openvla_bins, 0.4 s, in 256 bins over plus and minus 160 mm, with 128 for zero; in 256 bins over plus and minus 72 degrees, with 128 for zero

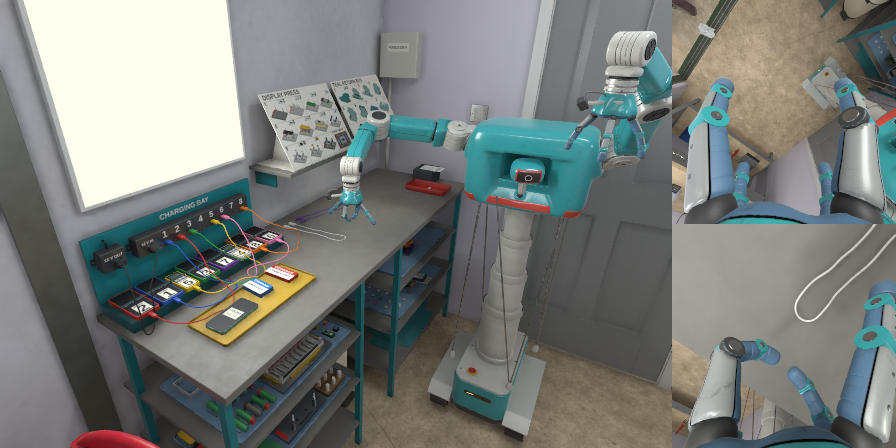R 59 -14 1561, 2 91 42, 54 -36 76, 16, tips 0 -15 111, 96 0 108, 0 15 111, -96 0 108. L 619 -173 946, 1 91 42, -84 -22 50, 126, tips 0 73 123, 73 0 123, 0 -73 123, -73 0 123. Base. Camera 741, -2 -91 -42

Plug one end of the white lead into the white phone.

121 136 143 128 128 128 33 128 128 128 128 128 128 128 128 128 128 128 128 128 128 128 128 128 128 255 128 128 128 128 128 128 128 128 128 128 128 128 128 128 128
